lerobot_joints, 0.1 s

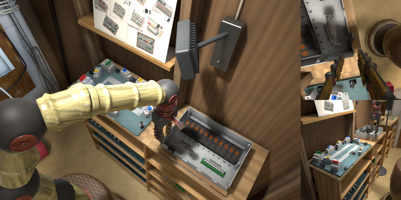R joints 23 -7 23 101 -1 62 -97, 456 -184 115, -1 -2 -100, -97 26 0, 35. Torso joints 12. Base. Camera 65 -386 919, 51 35 -79, 55 -84 -1
{"j1.pos": 22.8, "j2.pos": -7.0, "j3.pos": 23.4, "j4.pos": 101.1, "j5.pos": -1.4, "j6.pos": 62.5, "j7.pos": -97.1, "grip.pos": 27, "t1.pos": 12.1, "forward.pos": 0.0, "left.pos": 0.0, "turn_left.pos": 0.0}

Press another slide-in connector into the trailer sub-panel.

{"j1.pos": 17.3, "j2.pos": -7.5, "j3.pos": 23.3, "j4.pos": 101.4, "j5.pos": -1.8, "j6.pos": 63.4, "j7.pos": -83.0, "grip.pos": 27, "t1.pos": 12.1, "forward.pos": 0.0, "left.pos": 0.1, "turn_left.pos": 0.0}
